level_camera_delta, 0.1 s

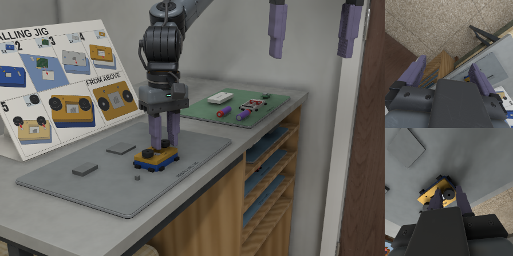R -59 335 891, 0 100 0, 84 0 54, 31. L 171 97 638, -2 100 1, -99 -1 -14, 94. Camera 382, 0 32 95, 100 0 0

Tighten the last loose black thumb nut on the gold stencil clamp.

R499500499500448500500 L500500500
